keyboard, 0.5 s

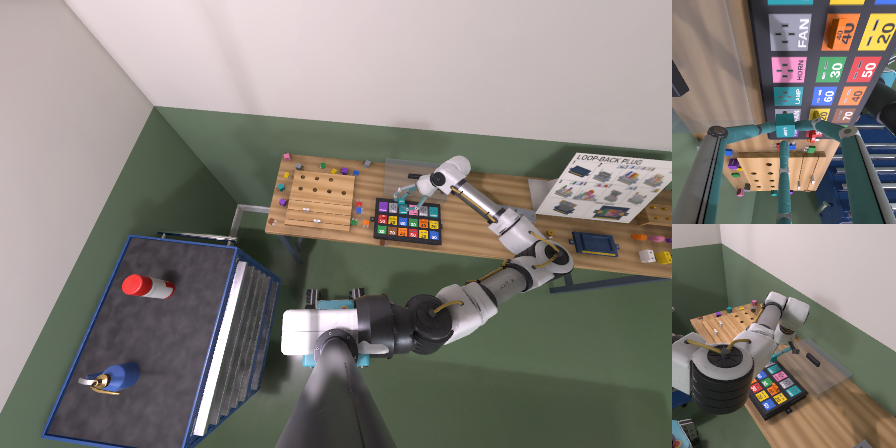R 277 987 490, -42 91 5, -55 -22 -80, 29, tips 0 -20 199, 20 12 200, -16 10 199. Base. Camera 1083, -1 93 36, 100 1 0

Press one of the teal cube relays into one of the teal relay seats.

> d9 f11 s2 j1 x18 thumb 0 1 0 index -1 0 0 middle 1 0 0
